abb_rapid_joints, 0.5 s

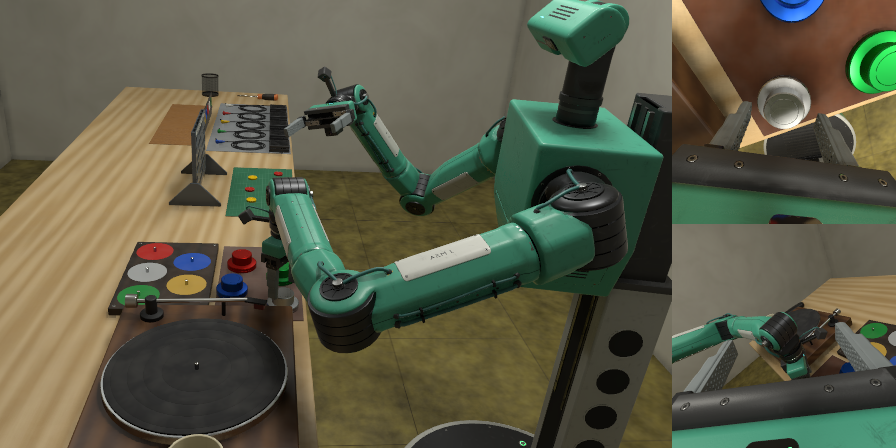R joints 36 33 -8 118 -84 65 -8, 564 -150 347, 33 94 -11, 89 -35 -28, 110. L joints 70 21 -77 94 -109 96 47, 581 39 55, 1 0 -100, -37 -93 -1, 70. Torso joints 596. Camera 402 1139 729, 6 -90 -43, -99 -10 7
T_ROB_R: MoveAbsJ [35.7,33.5,-8.0,117.7,-84.0,64.9,-8.3], vmax, fine, tool0;
T_ROB_R: g_MoveTo 110.0;
T_ROB_L: MoveAbsJ [70.1,21.2,-77.0,93.5,-108.9,96.3,47.1], vmax, fine, tool0;
T_ROB_L: g_MoveTo 70.3;
Set_torso [595.7];

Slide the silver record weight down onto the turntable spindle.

T_ROB_L: MoveAbsJ [68.2,21.3,-78.2,92.9,-110.8,94.0,46.6], vmax, fine, tool0;
